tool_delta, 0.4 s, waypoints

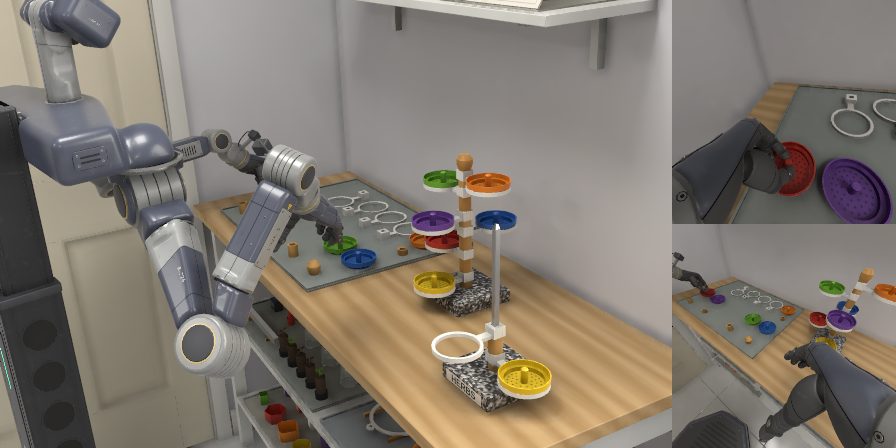R -105 559 1328, -39 87 30, 72 9 68, 96, tips 15 -12 123, 21 106 124, 4 106 125, -13 107 122, -28 104 102. L -214 728 2081, 42 88 -21, -44 0 -90, 0, tips 15 -34 124, 16 -56 125, 6 -43 72, -10 -40 64, -21 -39 57. Base. Camera 1631, -3 37 93, 100 7 0

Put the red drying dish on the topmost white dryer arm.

R500500500500500500500t500500500 L557545468500500500499t501487496i502513495m500500495r500500495l500500497 B500500500
